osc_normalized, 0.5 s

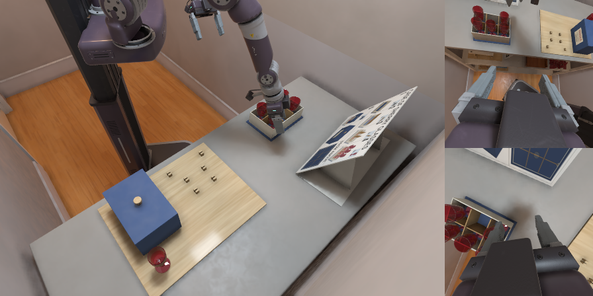R 538 -352 138, 33 -11 -94, -32 -95 0, 68. L 317 9 301, 22 -65 -73, -90 -43 11, 94. Base. Camera 226 -985 845, 9 61 -79, 99 -13 1

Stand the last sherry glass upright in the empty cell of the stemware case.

[-0.473, -0.567, 0.003, -0.015, 0.000, -0.371, -0.44, 0.000, -0.003, 0.000, 0.000, 0.000, 0.000, -1.00, 0.000, 0.000, 0.000]
